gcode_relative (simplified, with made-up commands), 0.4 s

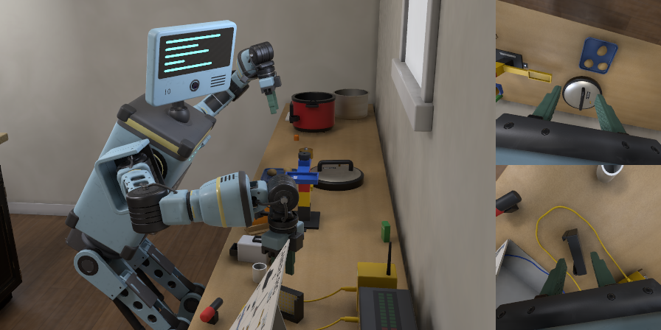R 523 -525 106, 0 0 -100, 46 89 1, 42. L 402 323 300, 21 -1 -98, -1 100 -1, 58. Base. Camera 650 -1683 792, -16 93 -33, 99 16 -3

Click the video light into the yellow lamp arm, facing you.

T1 G91 G1 X1.1 Y-2.1 Z-5.8
